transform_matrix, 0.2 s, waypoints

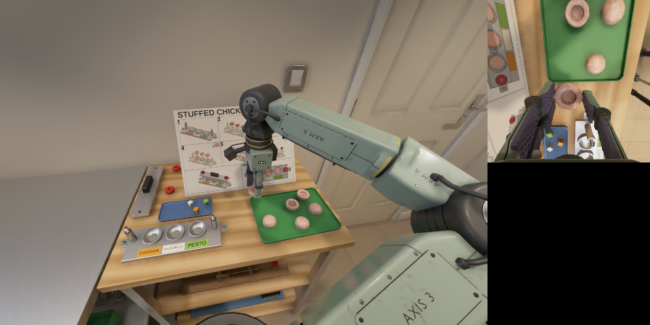R 599 -111 109, 0 0 -100, -100 0 0, 40. Base. Camera 242 -14 476, 79 -13 -60, -17 -99 0
matrix: 0.001 -1.000 0.000 0.599 -1.000 -0.001 0.000 -0.111 0.000 0.000 -1.000 0.109; gripper: 0.040
base: 0.000 0.000 0.000

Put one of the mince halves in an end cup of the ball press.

matrix: 0.005 -1.000 0.003 0.583 -1.000 -0.005 -0.002 -0.013 0.002 -0.003 -1.000 0.118; gripper: 0.039
